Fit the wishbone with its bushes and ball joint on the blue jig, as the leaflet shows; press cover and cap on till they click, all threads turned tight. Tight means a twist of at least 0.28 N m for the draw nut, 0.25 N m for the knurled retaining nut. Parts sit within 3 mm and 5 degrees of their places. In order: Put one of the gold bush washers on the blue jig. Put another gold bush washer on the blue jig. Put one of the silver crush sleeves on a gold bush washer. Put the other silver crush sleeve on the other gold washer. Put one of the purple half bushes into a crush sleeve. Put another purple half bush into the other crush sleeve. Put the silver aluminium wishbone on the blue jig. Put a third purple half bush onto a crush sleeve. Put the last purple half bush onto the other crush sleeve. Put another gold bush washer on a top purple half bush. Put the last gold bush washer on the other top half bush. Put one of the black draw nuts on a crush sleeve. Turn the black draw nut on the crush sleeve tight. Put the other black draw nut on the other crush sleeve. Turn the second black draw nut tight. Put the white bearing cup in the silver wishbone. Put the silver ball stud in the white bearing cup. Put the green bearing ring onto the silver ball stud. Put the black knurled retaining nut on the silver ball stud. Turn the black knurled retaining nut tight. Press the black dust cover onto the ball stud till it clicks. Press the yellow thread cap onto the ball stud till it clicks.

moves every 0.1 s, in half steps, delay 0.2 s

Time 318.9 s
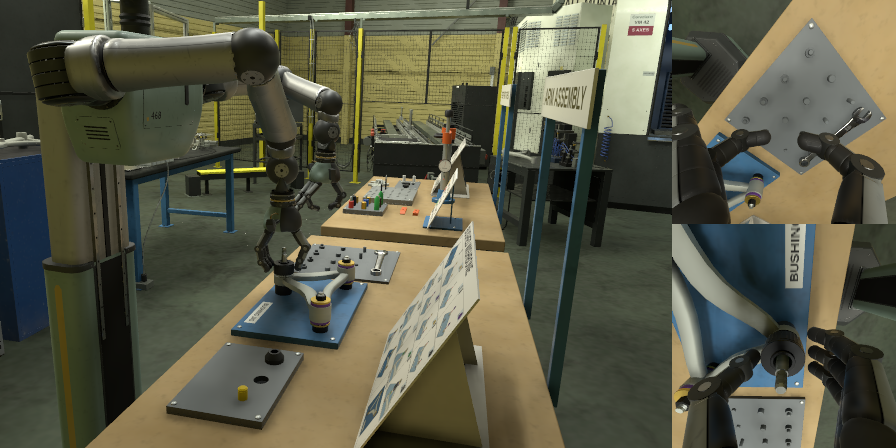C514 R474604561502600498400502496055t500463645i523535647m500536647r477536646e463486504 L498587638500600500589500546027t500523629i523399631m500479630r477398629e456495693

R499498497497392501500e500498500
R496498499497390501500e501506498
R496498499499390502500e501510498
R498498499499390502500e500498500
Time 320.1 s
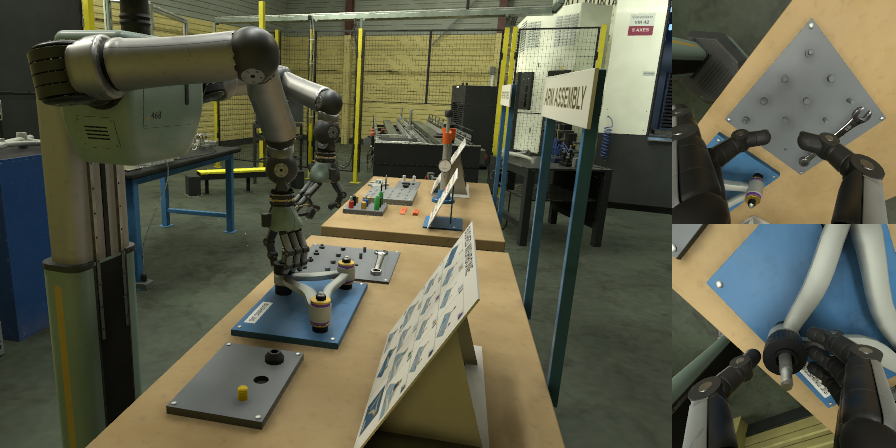C514 R474604561502600499581497441051t500465645i523532647m500533647r477533647e462485505 L498587638500600500589500546027t500523629i523399631m500479630r477398629e456495693

R496498501503544499500t500507498i500498499m500497499r500498499
R496498499503588499500t500513497i500495499m500493499r500495499
R499500497503608499500t500514496i500494499m500491498r500494499
R499498497501610498500t500514497i500492499m500487498r500493499
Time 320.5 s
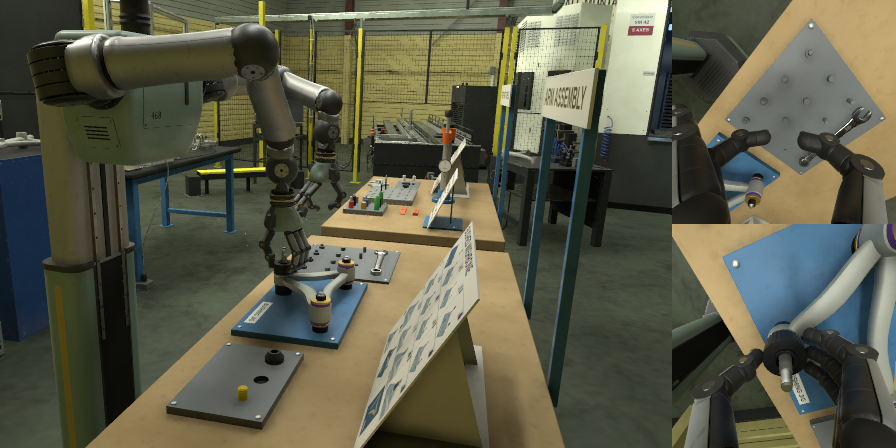C514 R474604561503600499578497437046t500469644i523529646m500533647r477530646e463487503 L498587638500600500589500546027t500523629i523399631m500479630r477398629e456495693

R499498497501610498500r500494499
R499500496501610498500t500511498i500497500m500490499r500498500
R499500496501612496500t500508499i500499500m500492499r500501501
R498500495501610496500t500505499i500501500m500493499r500503501e499524491
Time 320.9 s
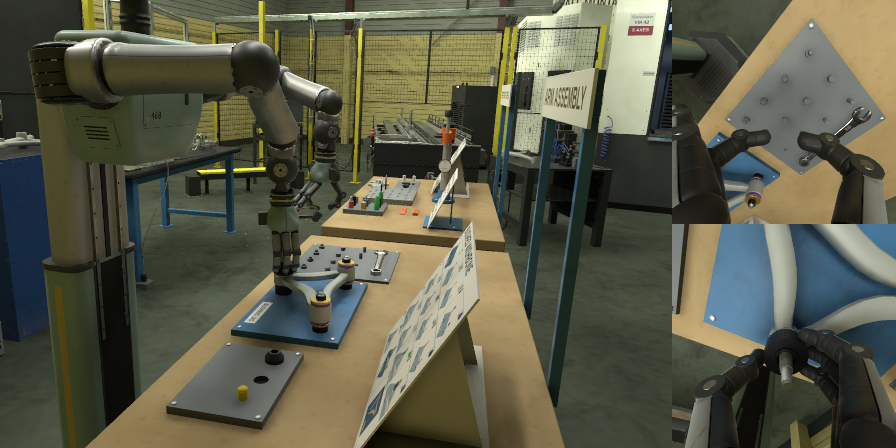C514 R474604561502600498507498400044t500471644i523525646m500532647r477523645e463495499 L498587638500600500589500546027t500523629i523399631m500479630r477398629e456495693

R498500495503612499500t500504499i500502500m500494499r500503500
R497500497503612499500t500504499m500495499r500503500
R497500497503610499500t500503499r500503500e498524493
R497500497503610499500e501500504
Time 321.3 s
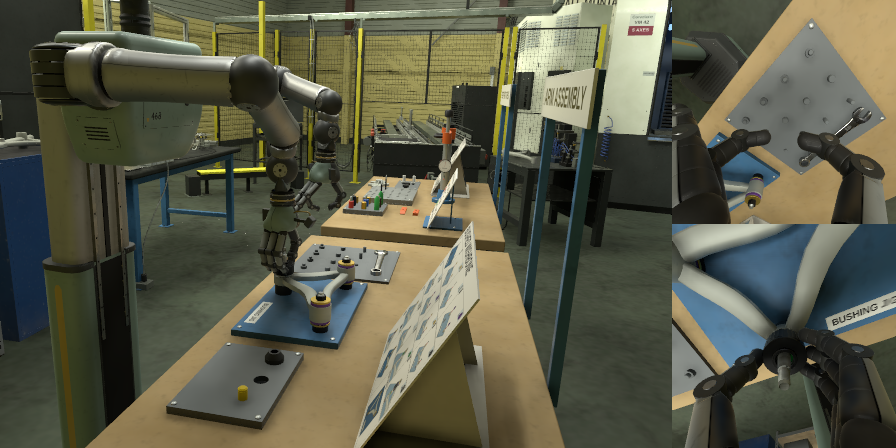C514 R474604561502600498431500428045t500469645i523526646m500531647r477525646e463502496 L497587638500600500589500546027t500523629i523399631m500479630r477398629e456495693

R495500496501612498500t500507499i500499500m500495499r500500501e501496504
R496498499501612498500t500510498i500498500m500494499r500498500e501506504
R496498499503610499500t500514497i500496499m500492499r500495499e500504500
R494500498503610499500r500496499e499502497
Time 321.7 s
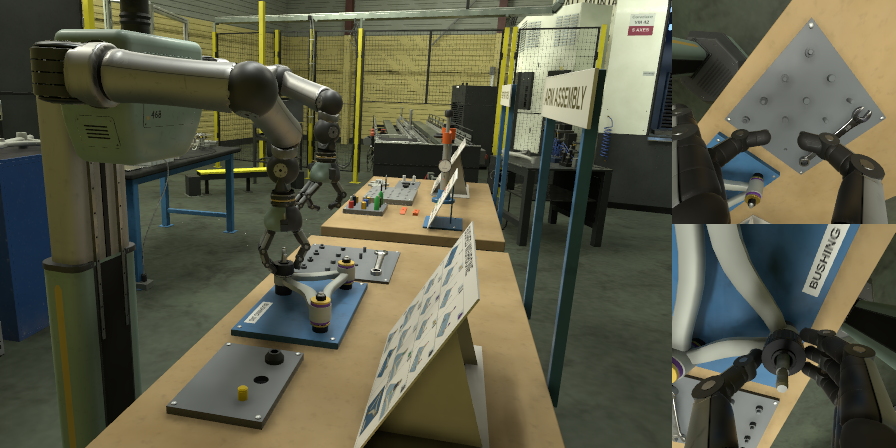C514 R474604561502600498400502503045t500468645i523526646m500531646r477527646e463502496 L497587638500600500589500546027t500523629i523399631m500479630r477398629e456495693

R494498498503610499500t500510498i500499500m500493499r500499500e501500504
R494498500503608499500t500507498i500501500m500494499r500502500e502500507
R494500500501608498500t500505499i500502501m500495499r500503501e501498504
R493498502503610499500t500504500i500502501e501504504
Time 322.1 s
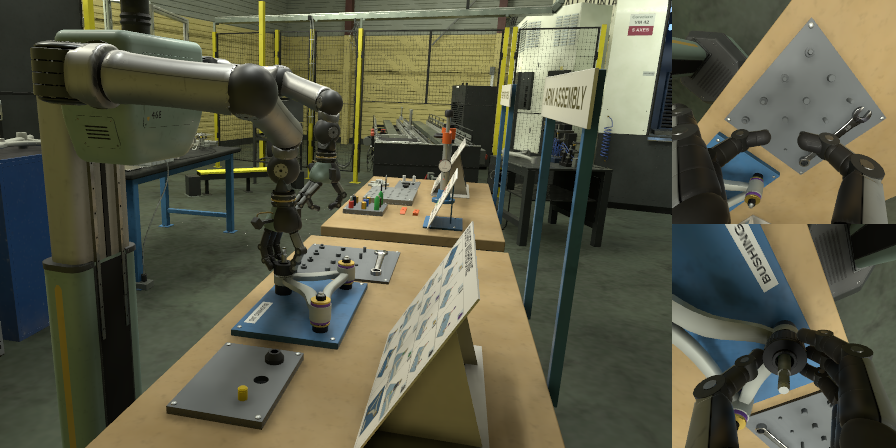C514 R475604560502600499435502576045t500469645i523524645m500532647r477524646e463502496 L498587638500600500589500546027t500523629i523399631m500479630r477398629e456494693

R494498500503610497500t500503500i500502501r500502501e500498500
R494500500503612497500i500502500m500496499r500502500
R496500501503610499500t500503499m500496500e501502504
R497498501503610499500t500502499e501498504
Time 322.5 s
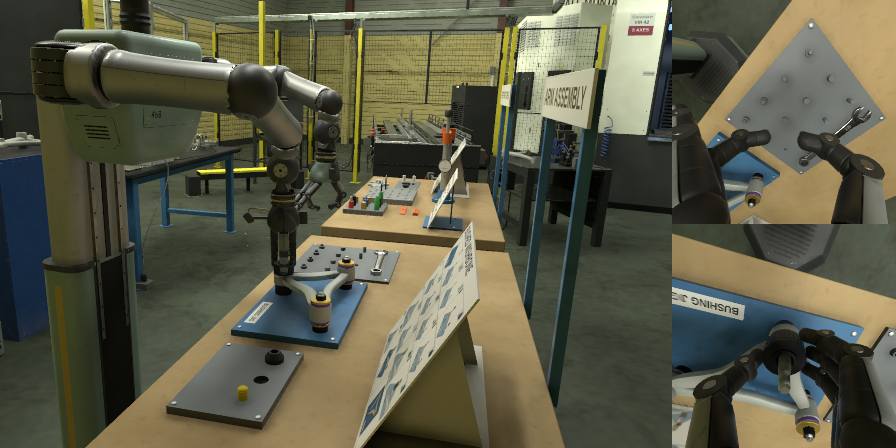C514 R474604560503600499511501599046t500469645i523526646m500532647r477527646e462503495 L498587638500600500589500546027t500523629i523399631m500479630r477398629e456495693

R498498499503610499500i500501500m500496500e502494507
R498500499503604499500t500505499i500499500m500495499r500499500e501502504
R499498497501564498500t500509499i500498500m500493499r500498500
R496498499501524498500t500511498i500496500m500492499r500496500
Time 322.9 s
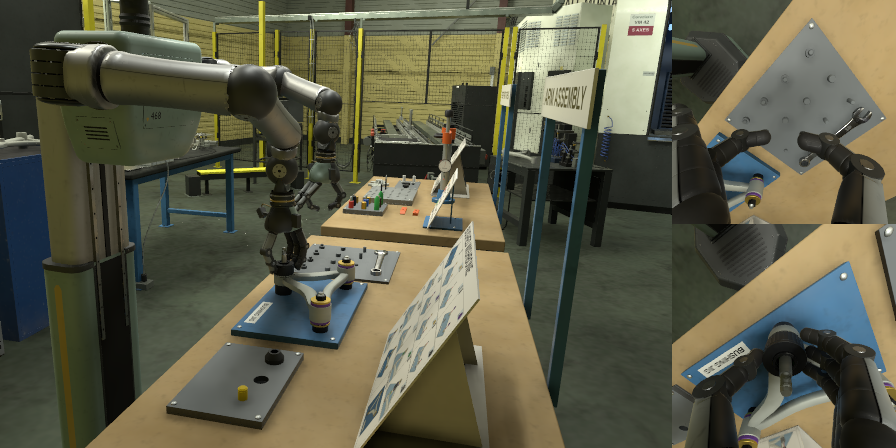C514 R474604561502600499581499559047t500468645i523527646m500532647r477528646e463502496 L497587638500600500589500546027t500523629i523399631m500479630r477398629e456494693

Rt500509498i500497500r500497500
Rt500506499i500499500m500493499r500499500
Rt500504499i500501500m500493499r500501500
Rt500503499i500502500m500494499
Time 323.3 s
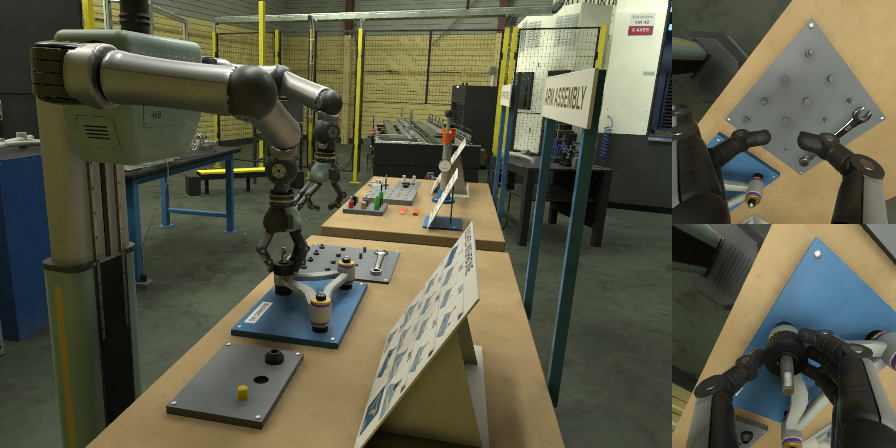C514 R474604561503600499591498542045t500470645i523524646m500532647r477526646e462503496 L497587638500600500589500546027t500523629i523399631m500479630r477398629e456494693

R500498500t500502499i500502500r500502500
Ri500502500m500495499
Rt500503500
Rr500501500
Rt500505499m500495499
Rr500499500
Rt500503500m500497500r500499500
R498498499500498500500t500499500m500500501r500499500
Rm500501500r500501500
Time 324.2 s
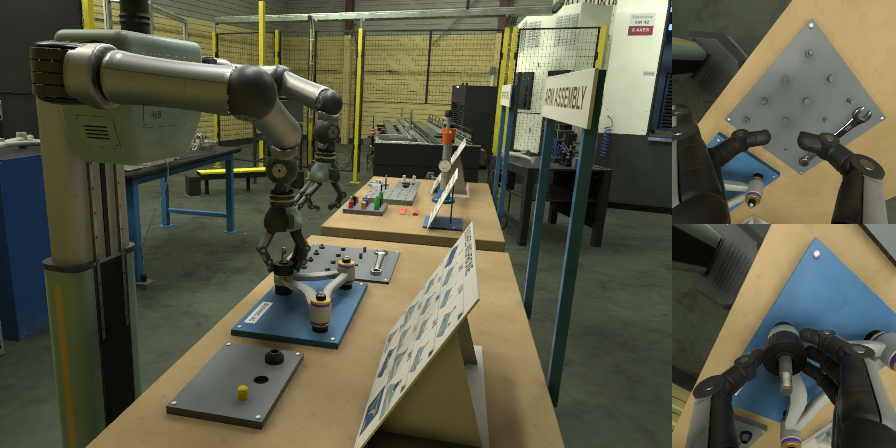C514 R474604561503600499591498542046t500468645i523527646m500532647r477527646e462503496 L498587638500600500589500546027t500523629i523399631m500479630r477398629e456494693

R498498499500498500500t500499500i500501500r500502500
Rt500499500i500502500m500501499r500503500
R498500499500498500500t500498500i500503500m500502500
R496500499500474500500t500495500i500506500m500505500r500506500
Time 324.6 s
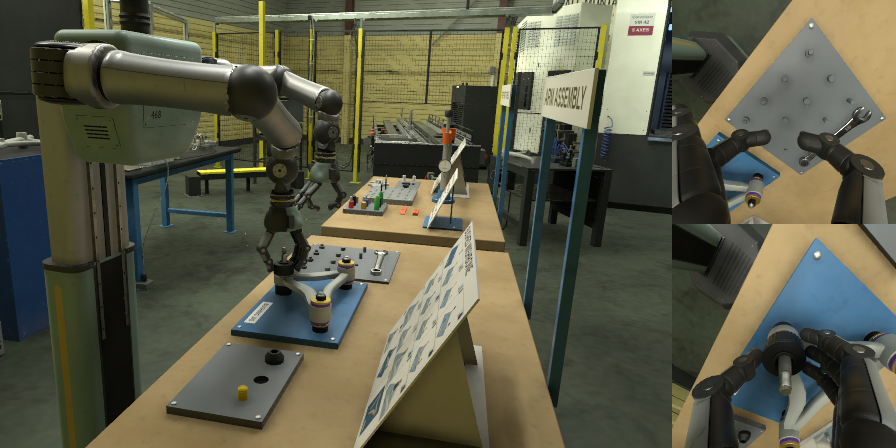C514 R474604561502600498590498544049t500466645i523527646m500533647r477529646e463503496 L498587638500600500589500546027t500523629i523399631m500479630r477398629e456494693

R497498497499430502500t500495500i500507500m500504500r500506500
R497498497497400501500t500497499m500501499e503470514
R496498499497392501500
R496498499497392501500t500501500e502462518
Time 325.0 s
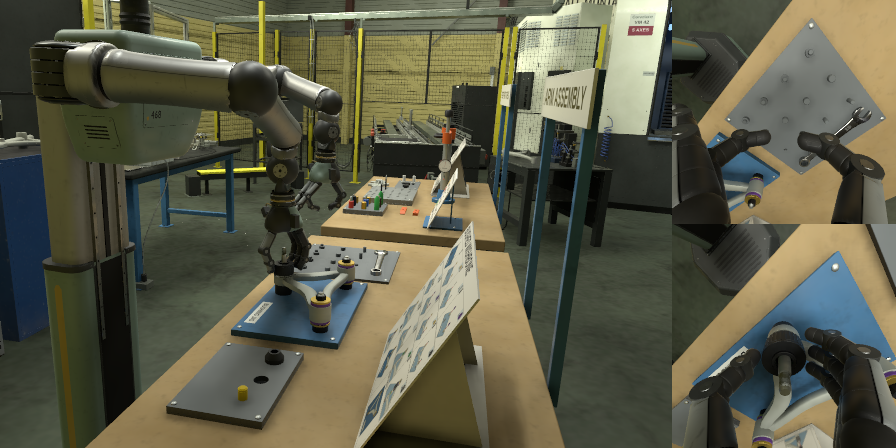C514 R474604561502600499562500579056t500462645i523534646m500536647r477534646e463499497 L498587638500600500589500546027t500523629i523399631m500479630r477398629e456495693

R498498499499388502500
R499498497499390502500
R497500497497390501500
R496498499497390501500e497464531
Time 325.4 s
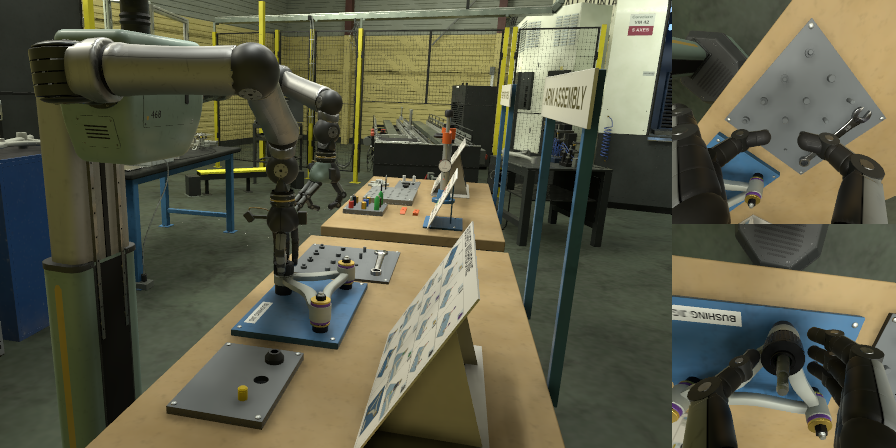C514 R475604561502600499484502599055t500463645i523535646m500535646r477535646e463492501 L498587638500600500589500546027t500523629i523399631m500479630r477398629e456494693

R498498499497390501500e498478516
R498498499497390501500e499492508
R498498499497390501500e501502504
R499498497497392501500e501502498
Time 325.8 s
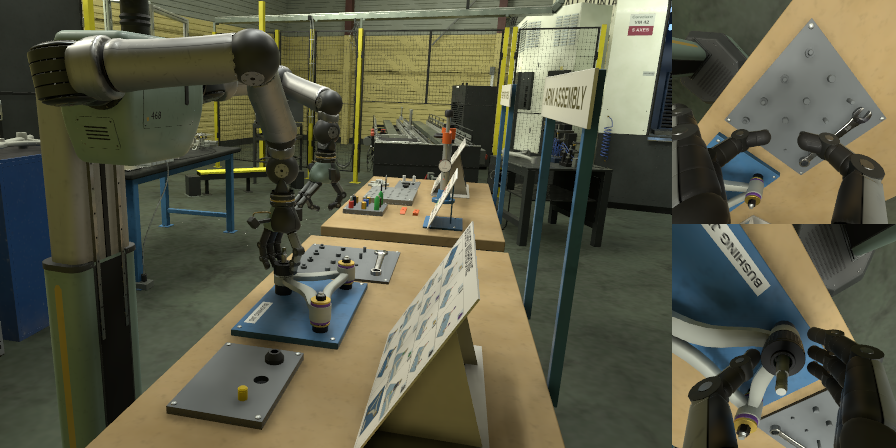C514 R474604561502600498416503554055t500463645i523535646m500535646r477535646e463487504 L497587638500600500589500546027t500523629i523399631m500479630r477398629e456495693

R499498497499392502500e500504500
R496498499497390501500e501506498
R496498499497390501500
R496500499497390501500e500500506
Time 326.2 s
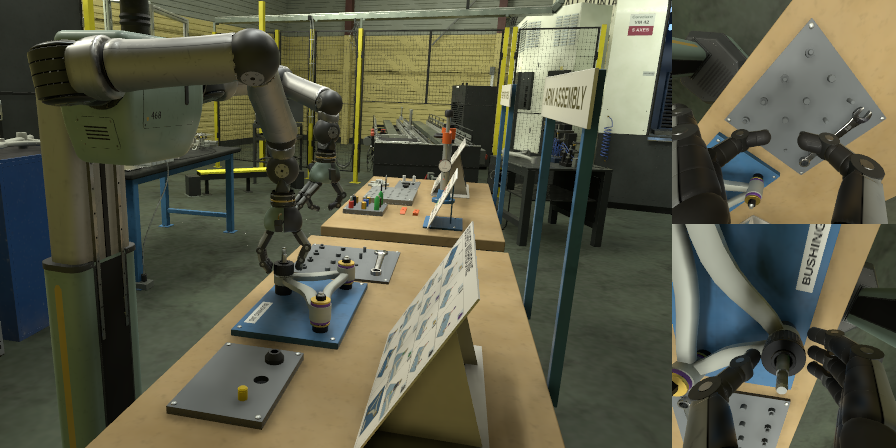C514 R475604561502600498403502476055t500463645i523535646m500535646r477535646e463487504 L498587638500600500589500546027t500523629i523399631m500479630r477398629e456494693

R498498499497392501500e501506498
R498498499497392501500e501504498
R498498499497390501500e500498506
R496498499497390501500e499492508
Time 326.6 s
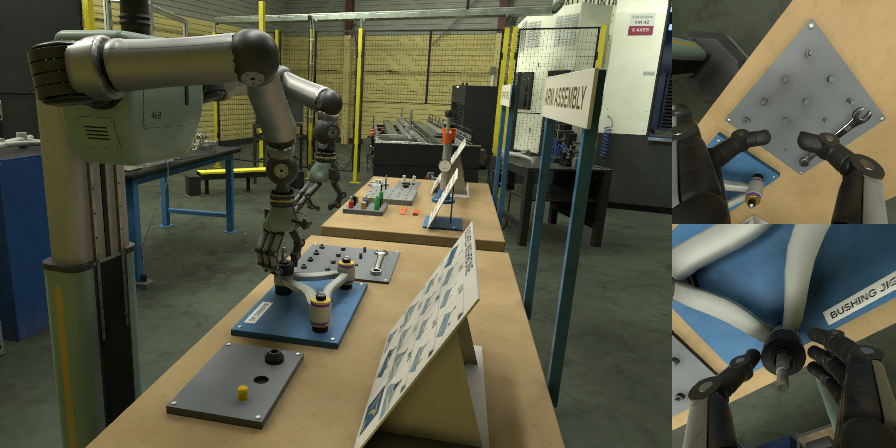C514 R474604561503600498452500412055t500463645i523535646m500535646r477535646e463487504 L498587638500600500589500546027t500523629i523399631m500479630r477398629e456495693

R496498499499390502500e500502500
R498498499499390502500e500502500
R499500497497390501500e501504498
R497498497497390501500t500504500i500497500m500497500r500497500
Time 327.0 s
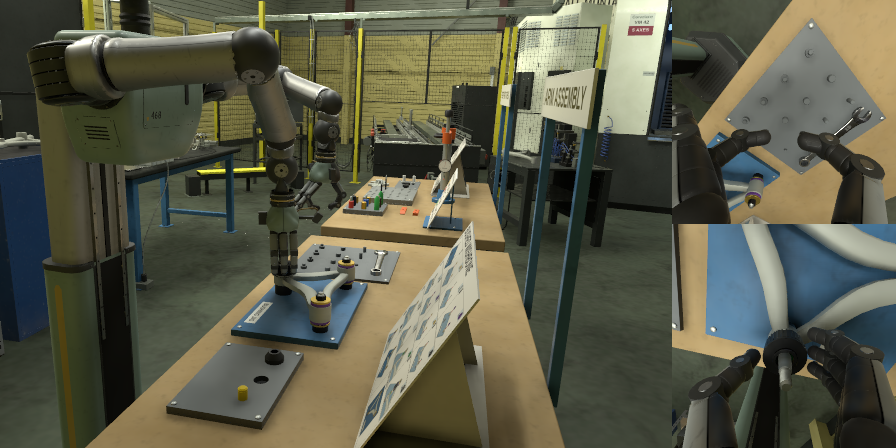C514 R474604561502600499533498405055t500463645i523535646m500535646r477535646e463486504 L498587638500600500589500546027t500523629i523399631m500479630r477398629e456494693

R497498497497392501500t500505500i500495500m500495500r500495500
R498498499497416501500t500505500
R496498501499460502500t500501499i500500501m500500501r500500501
R496498499500514500500t500506499i500498500m500498500r500498500
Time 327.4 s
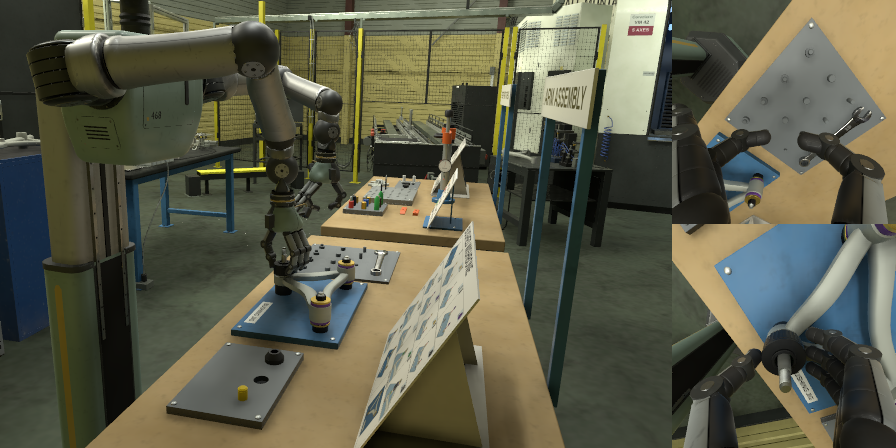C514 R474604561503600498589497454048t500467645i523531646m500532646r477531646e462482507 L498587638500600500589500546027t500523629i523399631m500479630r477398629e456494693

R497500497503570499500t500511497i500495499m500494499r500495499
R499500497503602497500t500516496i500492498m500491498r500492498
R499498497503608499500m500490498
R499498497501610498500t500515496i500494499m500488498r500494499
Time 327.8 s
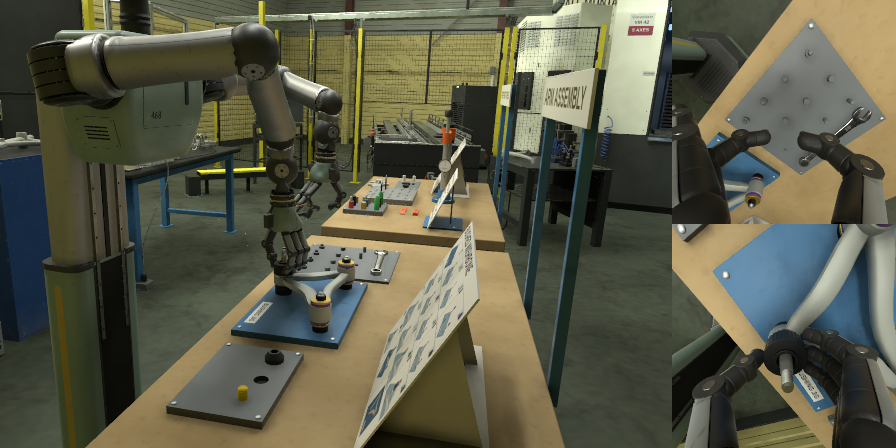C514 R474604561502600499571497430046t500469644i523528646m500533647r477529646e462484506 L498587638500600500589500546027t500523629i523399631m500479630r477398629e456494693

R499500497501612498500t500513497i500497500m500489498r500497500
R499498496503610499500t500510498i500499500m500491499r500499500
R498498495503610497500t500507499i500501501m500493499r500502501
R497498497501610496500t500506499i500502501m500494499r500503501
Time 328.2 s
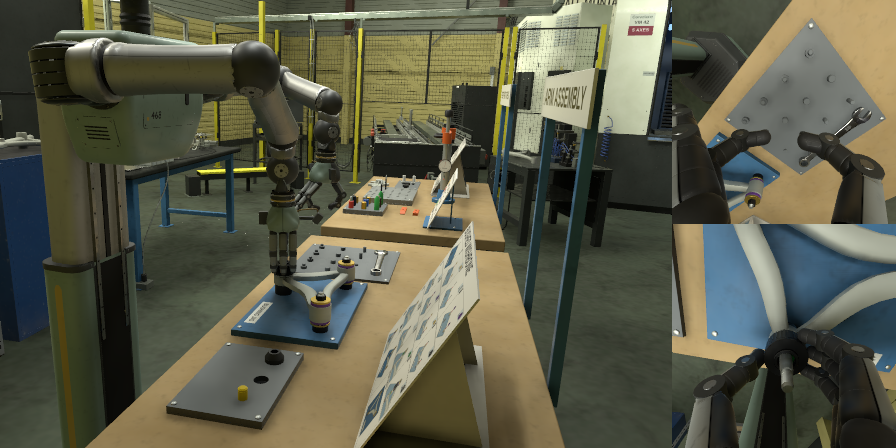C514 R475604561502600498486499401045t500470644i523524645m500533647r477524645e463494500 L498587638500600500589500546027t500523629i523399631m500479630r477398629e456494693

R497498497501610498500t500505500i500503501
R494500498503610499500t500504499m500495499r500502500
R494500498503610499500t500504499i500502500m500496500r500502500e500512500
R496500499503610499500t500503499e501502504
